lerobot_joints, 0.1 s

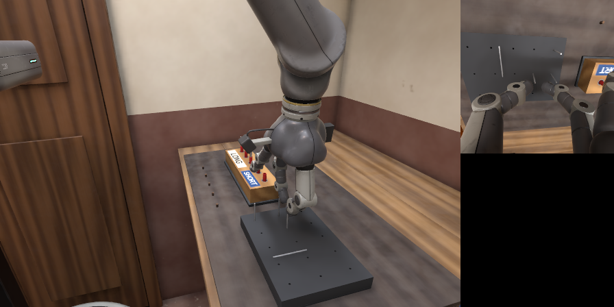R joints 32 59 16 89 -22 43 -114, 620 -182 104, 1 12 -99, 3 99 12, 13, tips 0 -19 176, 30 116 164, 0 18 178, -30 124 157. Torso joints 924. Camera 399 -584 397, 24 89 -40, 96 -27 -3
{"j1.pos": 32.5, "j2.pos": 59.0, "j3.pos": 15.7, "j4.pos": 88.6, "j5.pos": -22.4, "j6.pos": 42.5, "j7.pos": -114.1, "grip.pos": 9, "thumb_x.pos": 0.0, "thumb_y.pos": -19.2, "thumb_z.pos": 175.7, "index_x.pos": 30.3, "index_y.pos": 116.4, "index_z.pos": 164.1, "middle_x.pos": 0.0, "middle_y.pos": 17.5, "middle_z.pos": 178.4, "ring_x.pos": -30.3, "ring_y.pos": 124.5, "ring_z.pos": 156.8, "t1.pos": 924.2}

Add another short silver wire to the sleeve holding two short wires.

{"j1.pos": 32.3, "j2.pos": 60.3, "j3.pos": 15.5, "j4.pos": 88.0, "j5.pos": -22.4, "j6.pos": 41.6, "j7.pos": -113.8, "grip.pos": 9, "thumb_x.pos": 0.0, "thumb_y.pos": -19.0, "thumb_z.pos": 175.7, "index_x.pos": 30.3, "index_y.pos": 121.7, "index_z.pos": 159.7, "middle_x.pos": 0.0, "middle_y.pos": 17.7, "middle_z.pos": 178.4, "ring_x.pos": -30.3, "ring_y.pos": 123.9, "ring_z.pos": 157.5, "t1.pos": 924.2}
